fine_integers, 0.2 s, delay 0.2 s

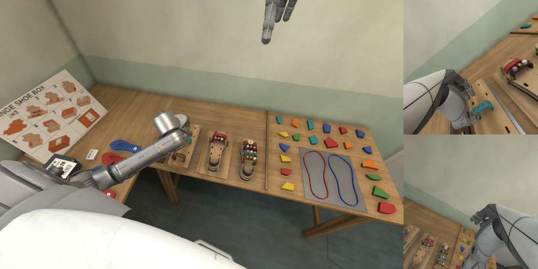R 545 70 623, 0 0 -100, 100 0 0, 104, tips 9 -10 133, 25 112 135, 7 113 135, -11 113 131. L 565 323 107, 5 1 -100, -98 -18 -5, 36, tips 14 -24 134, 25 -77 135, 6 -77 136, -11 -44 71. Base. Head 24 52. Camera 124 33 762, 56 25 -79, 41 -91 0
54550,6964,62261,-22211,-22218,54,10370,876,-996,13308,2490,11224,13492,654,11268,13535,-1139,11307,13135,56526,32316,10691,-23808,19835,-530,3647,1424,-2412,13392,2523,-7666,13536,642,-7692,13567,-1067,-4358,7102,0,0,0,4222,9018

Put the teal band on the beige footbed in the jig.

54560,6966,62250,-22202,-22210,67,10370,877,-993,13308,2491,11221,13493,655,11266,13535,-1140,11305,13136,56557,32252,7464,-23821,19848,-490,2192,1553,-2988,13391,2521,-6788,13536,641,-6636,13466,-1145,-4357,7160,4,-1,0,4231,9018
